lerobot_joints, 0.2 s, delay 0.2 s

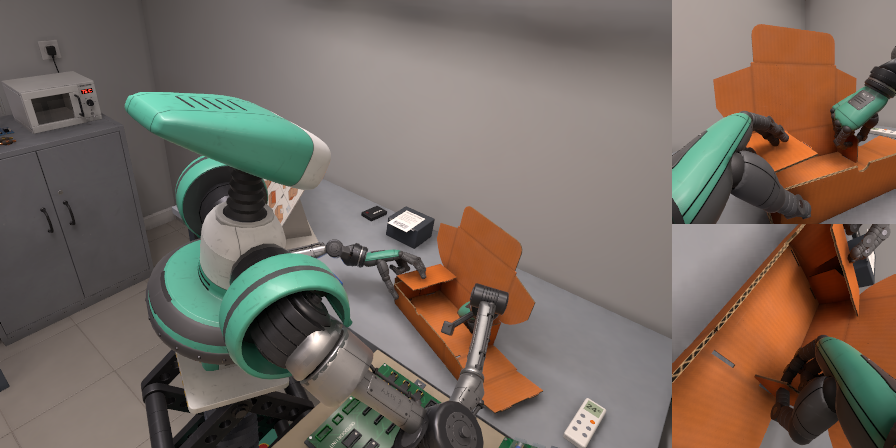R joints 52 41 -51 95 59 -65 -52, 567 -148 39, 40 -26 -88, 15 96 -22, 0, tips 18 37 106, 19 52 107, 6 45 63, -10 43 56, -22 42 51. L joints -2 21 -13 118 59 -27 -3, 483 53 83, 34 -73 -59, -83 5 -55, 77, tips 15 1 126, 23 -89 126, 7 -92 125, -10 -41 62, -21 -39 56. Torso joints 259. Base. Camera -129 -663 843, 39 75 -54, 90 -44 5
{"right_j1.pos": 51.9, "right_j2.pos": 40.6, "right_j3.pos": -51.0, "right_j4.pos": 95.3, "right_j5.pos": 59.0, "right_j6.pos": -64.7, "right_j7.pos": -51.6, "right_grip.pos": 0, "right_thumb_x.pos": 18.5, "right_thumb_y.pos": 37.1, "right_thumb_z.pos": 105.9, "right_index_x.pos": 19.5, "right_index_y.pos": 51.8, "right_index_z.pos": 107.2, "right_middle_x.pos": 6.3, "right_middle_y.pos": 45.3, "right_middle_z.pos": 62.7, "right_ring_x.pos": -10.4, "right_ring_y.pos": 42.7, "right_ring_z.pos": 55.8, "right_little_x.pos": -22.1, "right_little_y.pos": 42.2, "right_little_z.pos": 50.7, "left_j1.pos": -2.3, "left_j2.pos": 20.9, "left_j3.pos": -12.8, "left_j4.pos": 117.5, "left_j5.pos": 59.4, "left_j6.pos": -27.5, "left_j7.pos": -3.3, "left_grip.pos": 80, "left_thumb_x.pos": 15.4, "left_thumb_y.pos": 1.2, "left_thumb_z.pos": 125.7, "left_index_x.pos": 23.5, "left_index_y.pos": -89.1, "left_index_z.pos": 125.7, "left_middle_x.pos": 6.9, "left_middle_y.pos": -92.1, "left_middle_z.pos": 125.0, "left_ring_x.pos": -10.2, "left_ring_y.pos": -40.9, "left_ring_z.pos": 62.4, "left_little_x.pos": -21.1, "left_little_y.pos": -39.5, "left_little_z.pos": 56.5, "t1.pos": 259.3, "forward.pos": 0.0, "left.pos": 0.0, "turn_left.pos": 0.0}

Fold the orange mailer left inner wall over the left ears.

{"right_j1.pos": 52.0, "right_j2.pos": 40.2, "right_j3.pos": -51.2, "right_j4.pos": 94.6, "right_j5.pos": 58.9, "right_j6.pos": -64.8, "right_j7.pos": -51.7, "right_grip.pos": 0, "right_thumb_x.pos": 19.1, "right_thumb_y.pos": 51.9, "right_thumb_z.pos": 98.2, "right_index_x.pos": 22.1, "right_index_y.pos": 37.5, "right_index_z.pos": 97.3, "right_middle_x.pos": 6.2, "right_middle_y.pos": 44.4, "right_middle_z.pos": 63.6, "right_ring_x.pos": -10.6, "right_ring_y.pos": 42.9, "right_ring_z.pos": 55.6, "right_little_x.pos": -21.4, "right_little_y.pos": 41.3, "right_little_z.pos": 51.3, "left_j1.pos": -5.3, "left_j2.pos": 11.1, "left_j3.pos": -9.5, "left_j4.pos": 120.1, "left_j5.pos": 41.0, "left_j6.pos": -34.5, "left_j7.pos": 10.0, "left_grip.pos": 78, "left_thumb_x.pos": 15.0, "left_thumb_y.pos": 0.4, "left_thumb_z.pos": 125.8, "left_index_x.pos": 23.5, "left_index_y.pos": -88.7, "left_index_z.pos": 125.2, "left_middle_x.pos": 6.0, "left_middle_y.pos": -89.8, "left_middle_z.pos": 125.0, "left_ring_x.pos": -10.3, "left_ring_y.pos": -40.2, "left_ring_z.pos": 63.0, "left_little_x.pos": -21.4, "left_little_y.pos": -39.4, "left_little_z.pos": 57.3, "t1.pos": 258.5, "forward.pos": 0.1, "left.pos": 0.0, "turn_left.pos": 0.0}
